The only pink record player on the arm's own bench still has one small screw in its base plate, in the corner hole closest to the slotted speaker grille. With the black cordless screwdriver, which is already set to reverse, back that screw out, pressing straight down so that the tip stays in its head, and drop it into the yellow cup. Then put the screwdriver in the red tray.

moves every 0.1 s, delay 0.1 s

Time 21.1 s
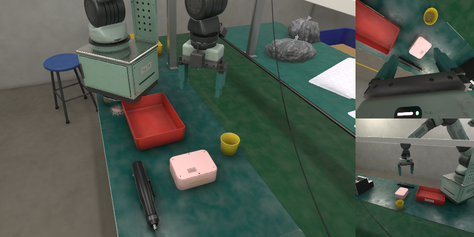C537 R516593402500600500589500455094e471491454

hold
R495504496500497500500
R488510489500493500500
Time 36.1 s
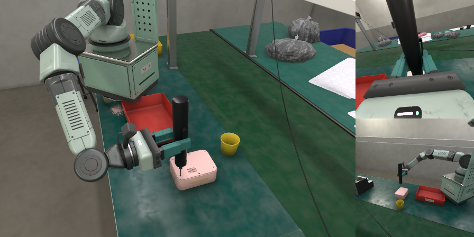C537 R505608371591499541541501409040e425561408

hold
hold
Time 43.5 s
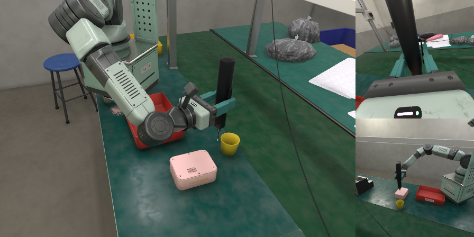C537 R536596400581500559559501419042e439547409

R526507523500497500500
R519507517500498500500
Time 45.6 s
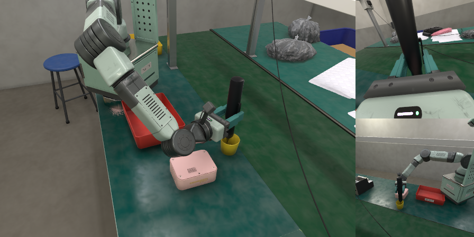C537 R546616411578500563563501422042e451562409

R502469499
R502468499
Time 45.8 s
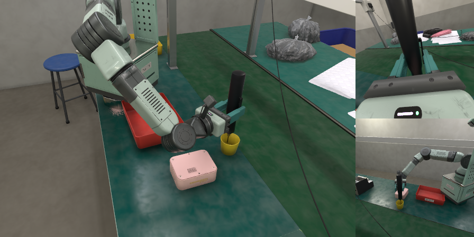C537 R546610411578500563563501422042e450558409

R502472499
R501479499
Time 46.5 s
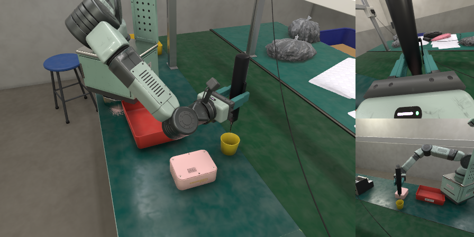C537 R547599411578500563563501422042e448549410

R493499505496498502500
R485498509491497505500
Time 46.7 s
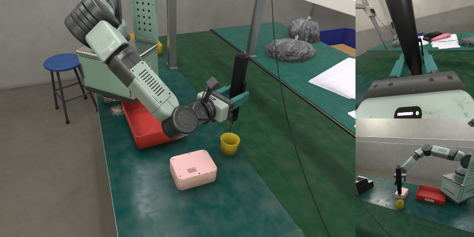C537 R546599411577501563563500423042e448548410

R478498513487495507500
R474498516485494509500
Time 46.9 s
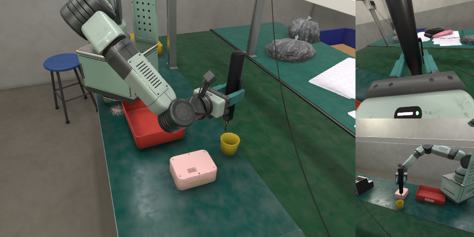C537 R542599413575510565565497425042e447543410

R473499516485494509500
R473500515485494509500
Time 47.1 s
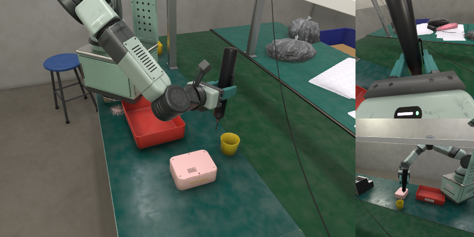C537 R537598417571523566569493428042e444534413

R473502515485494509500
R473504515485494509500
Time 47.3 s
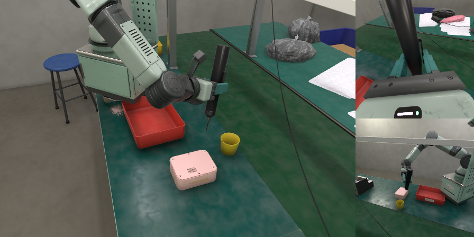C537 R531599420566536566573489432042e443525416

R472506515485494509500
R473507515485494509500
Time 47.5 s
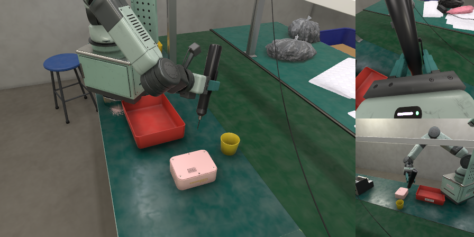C537 R525600424561548564576487437042e442517420

R473508514485494509500
R472510514485494509500
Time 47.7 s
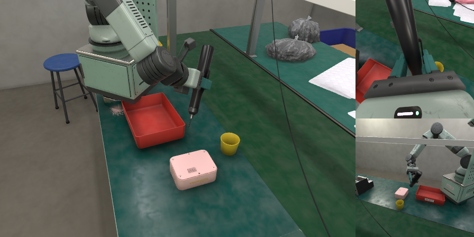C537 R519602427554559560580485442042e442510424

R472512514485494509500
R472514514485494509500
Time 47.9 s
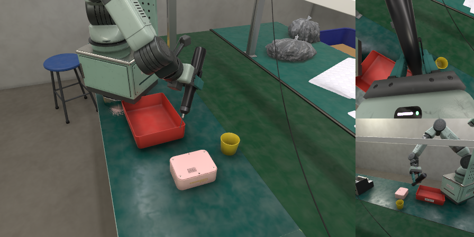C537 R512605430547569555584484447042e442503429

R473515513485494509500
R473516513485494509500
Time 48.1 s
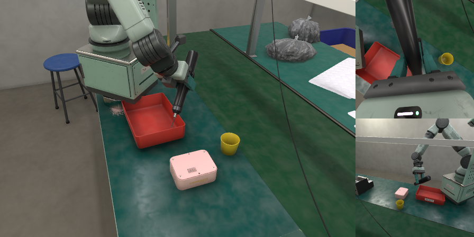C537 R506608433540578548587484453042e443498434

R472518513485494509500
R472520513485494510500
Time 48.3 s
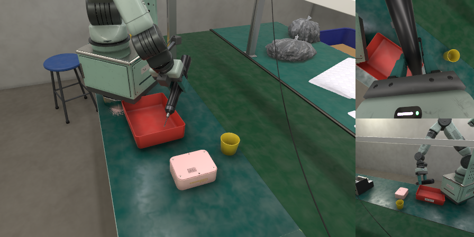C537 R500612436532586540590485459042e444494438

R472522513485494510500
R472523513485494509500
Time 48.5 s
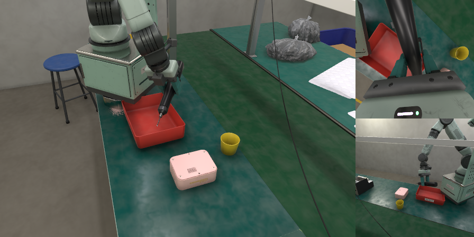C537 R494617439524592531593488465042e447491442

R472524512485494509500
R472524512485494509500
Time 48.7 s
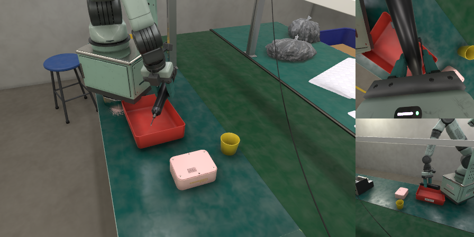C537 R488622442517596521595490470042e451490445

R475520511488495509500
R479517510492496510500
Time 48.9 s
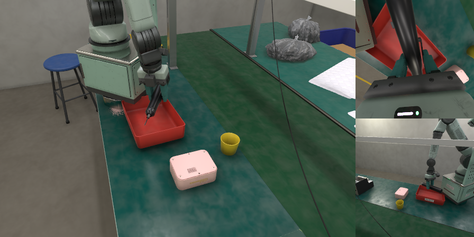C537 R482627445509599510597493476042e457490448

R483513509495496510500
R487509506498497508500
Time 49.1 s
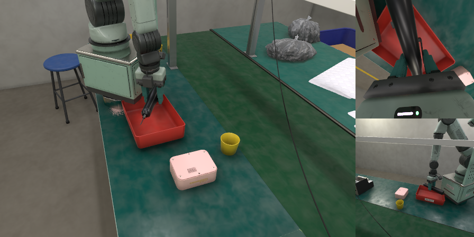C537 R478631447502600505598499479042e465491450

R493504503500498505500
hold
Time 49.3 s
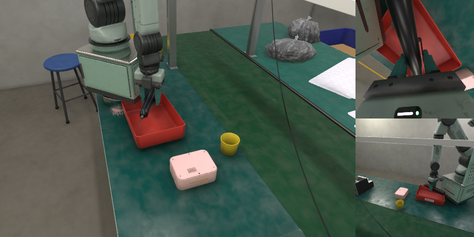C537 R475633448496600504598504481042e471493453

hold
hold
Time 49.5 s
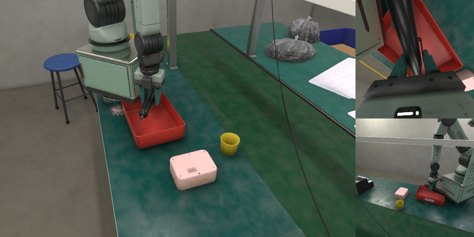C537 R475633448496600504598505481042e473493453

R500513500499500499500
R501527499497500499500
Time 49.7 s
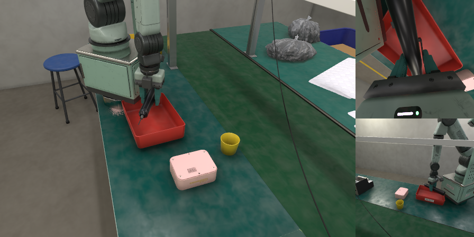C537 R475634448496600504598505481042e473493453

R501532499496500497500
R501531499495500496500
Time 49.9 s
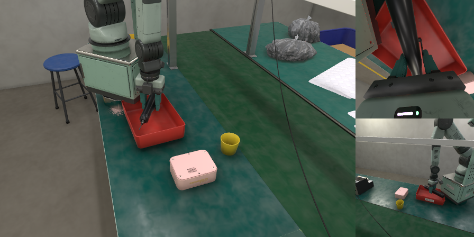C537 R476641448497600501598503481042e476499449

R501523499497500497500
R501515500498500498500
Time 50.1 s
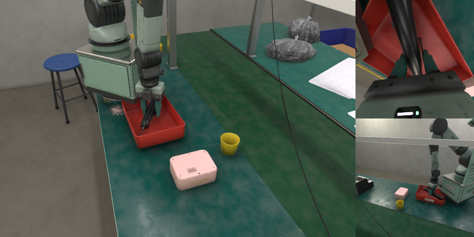C537 R476648447500600498598500481042e479506443

R500507500
hold
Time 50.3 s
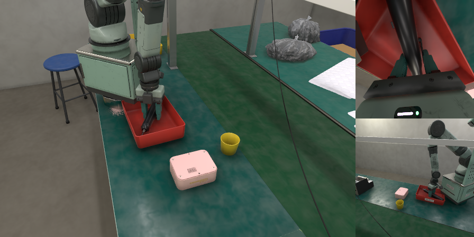C537 R476650447501600496598498481042e481510440

hold
R500499500
hold
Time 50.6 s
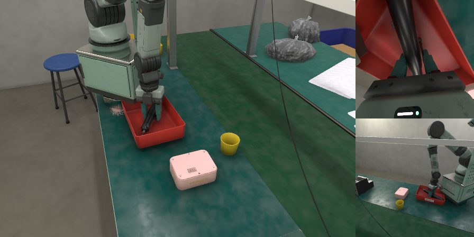C537 R476651447501600496598498481042e481511439

R500502500
R500504500
R500505500
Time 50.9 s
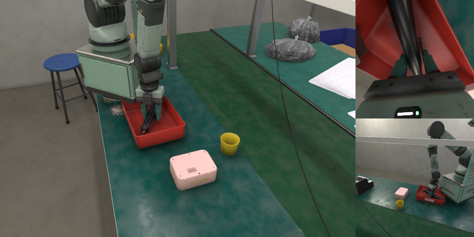C537 R476651447501600496598498481042e481512439

R500505500
R500505500
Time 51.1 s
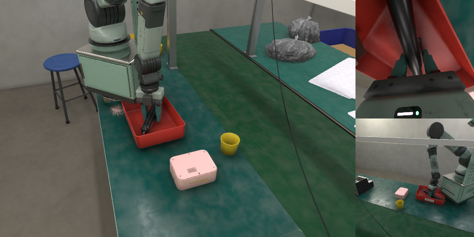C537 R476652447501600496598498481042e481513438

R500504500
R500499500
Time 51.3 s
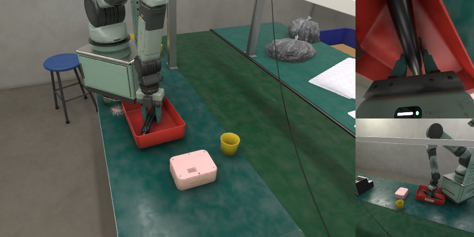C537 R476654447501600496598498481043e482514437

hold
hold
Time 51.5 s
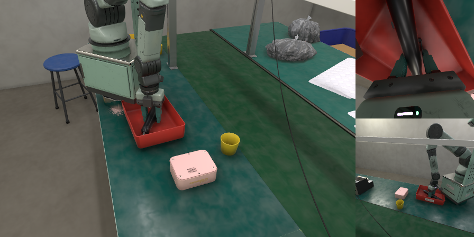C537 R476654447501600496598498481043e482514437

hold
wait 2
R500499500500500500525
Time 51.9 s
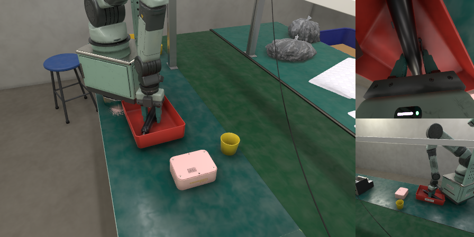C537 R476654447501600496598498481042e482514438

R500500500
hold
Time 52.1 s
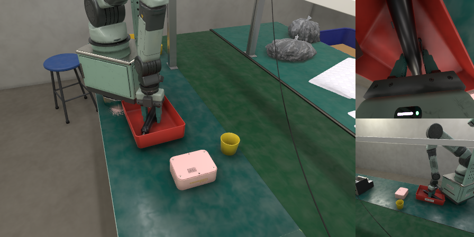C537 R476654447501600496598498481050e482514438

hold
hold
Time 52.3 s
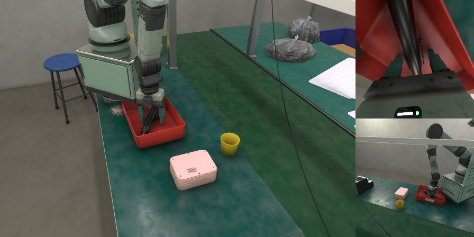C537 R476654447501600496598498481067e482514438

R500494500
R500484500501500501500
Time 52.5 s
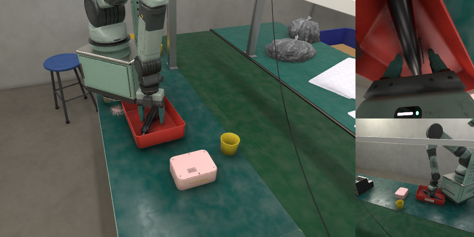C537 R476653447501600496598498481067e482514438

R500472500502500502500
R499463501505500504500
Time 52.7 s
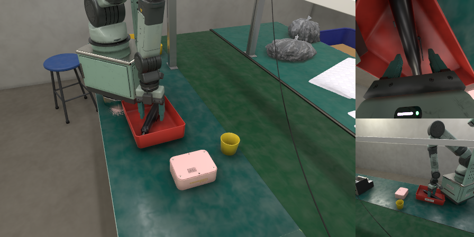C537 R476649447500600497598499481067e481511440

R499456502506500505500
R499454501505500504500
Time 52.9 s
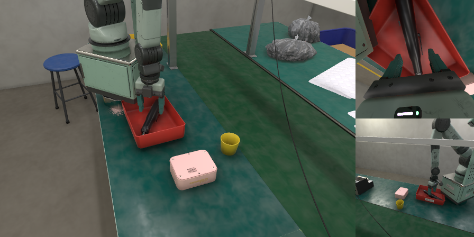C537 R476640447497600501598503481067e478502446

R499454501503500503500
R500458501
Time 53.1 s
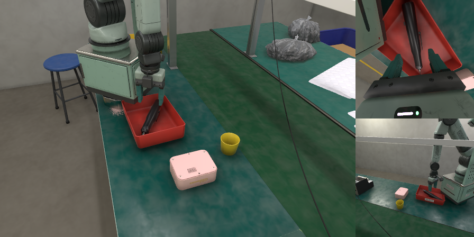C537 R475630448495600504598506481067e473493455

R500463500
R500469500e476480524
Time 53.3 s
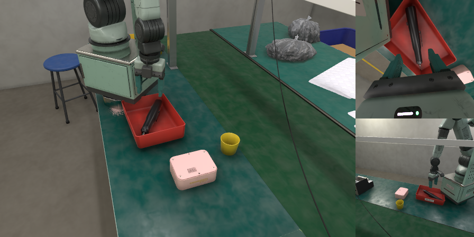C537 R475621448494600505598507481067e469485464

R500480500e483488514
Re493496505
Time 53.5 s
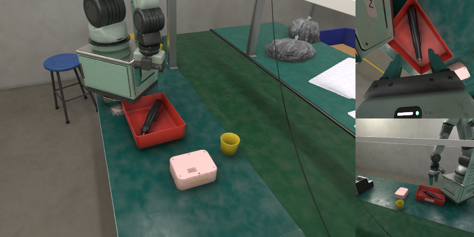C537 R475614448494600505598507481067e463481469

R500499500
hold
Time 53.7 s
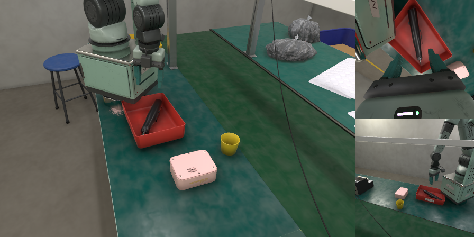C537 R475614448494600505598507481067e462480471

hold
hold
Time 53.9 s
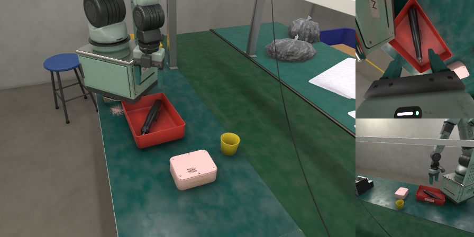C537 R475613448494600505598507481067e461480471

hold
hold
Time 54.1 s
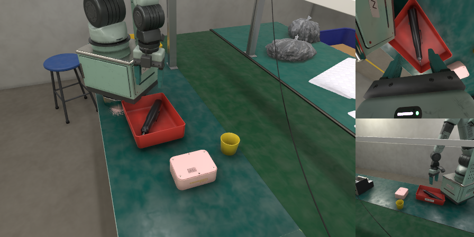C537 R475614448494600505598507481067e462480471

hold
hold
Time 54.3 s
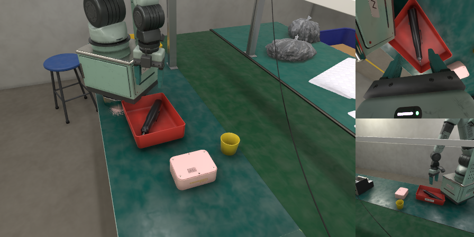C537 R475614448494600505598507481067e462480471

hold
hold
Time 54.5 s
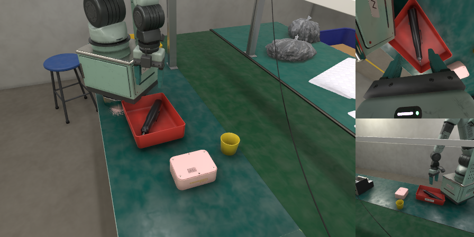C537 R475614448494600505598507481067e462480471

done
